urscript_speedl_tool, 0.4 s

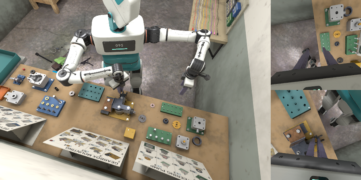R -89 969 509, 0 100 0, 76 0 65, 11. L 331 877 481, 0 100 1, -27 1 -96, 60. Base. Camera 1090, 2 88 47, 100 -2 0

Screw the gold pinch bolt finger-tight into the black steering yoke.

speedl(in_tool([-0.001, 0.001, 0.010, 0.00, 0.00, 0.00]), a=5) # right
rq_move(255) # right
speedl(in_tool([0.000, 0.000, 0.000, 0.00, 0.00, 0.00]), a=5) # left
rq_move(136) # left
set_base([0.000, 0.000, 0.000])
